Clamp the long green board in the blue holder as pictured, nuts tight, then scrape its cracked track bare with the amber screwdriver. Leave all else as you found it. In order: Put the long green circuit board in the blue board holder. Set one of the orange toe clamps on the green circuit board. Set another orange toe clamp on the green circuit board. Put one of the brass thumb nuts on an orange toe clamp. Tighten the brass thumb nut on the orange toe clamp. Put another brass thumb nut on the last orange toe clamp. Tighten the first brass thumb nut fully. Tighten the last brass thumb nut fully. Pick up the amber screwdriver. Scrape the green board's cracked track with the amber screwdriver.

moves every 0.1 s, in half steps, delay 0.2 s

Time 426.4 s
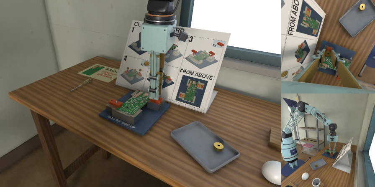C531 R515589404500600500458500409027e465448313

R501502502500582500500
R501502502502582499500
R502500501500580500500
R502500499500580500500
R502500499500582500500
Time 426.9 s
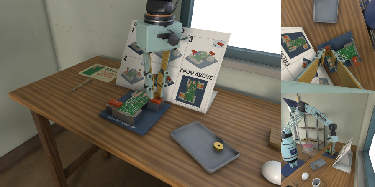C531 R514589405501600500406501465026e465448313

R502500499502556499510
R502500499500492500508
R500500500500440500500
R500500500500420500500
R502500499500416500500
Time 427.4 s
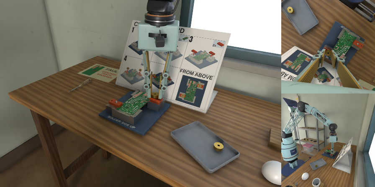C531 R514589405500600500401500512026e465448313

R502500499499416498500
R500500500500418500500
R498500501500418500500
R502502499500418500500
R499500498500420500500
